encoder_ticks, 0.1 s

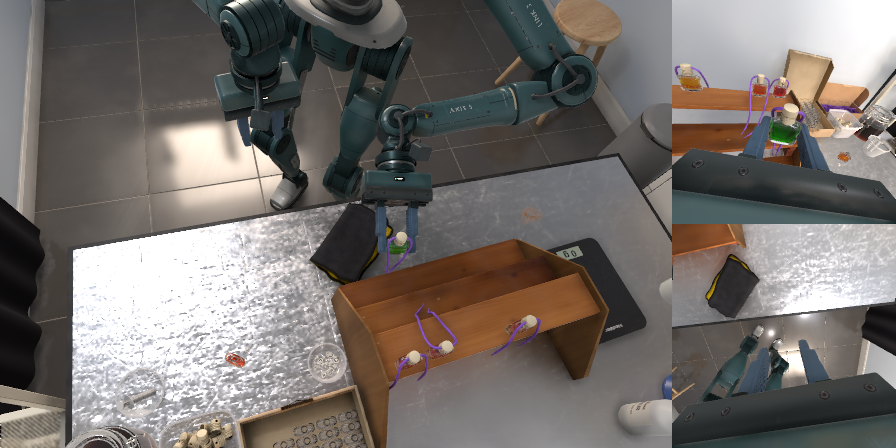R joints 91 -8 -89 65 -89 91 22, 458 117 301, 0 0 -100, 78 -62 0, 41. L joints 15 64 -46 121 -23 -78 96, 481 395 239, 82 50 -26, 52 -85 0, 37. Torso joints 470. Camera 817 407 883, -43 -16 -89, -51 85 10
3088,1954,1035,2791,1034,3087,2297,41,2216,2771,1527,3428,1782,1163,3143,37,470

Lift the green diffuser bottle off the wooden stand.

3067,1929,1020,2747,1021,3067,2597,36,2218,2704,1473,3426,1709,1202,3117,27,469
